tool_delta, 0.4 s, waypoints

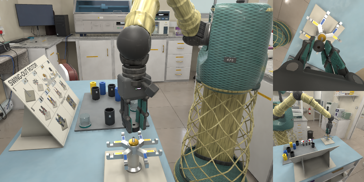R -6 307 526, 0 100 1, -92 0 -40, 30. Camera 475, 0 37 93, 100 -1 0

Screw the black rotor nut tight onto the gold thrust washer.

R515507505500501496470
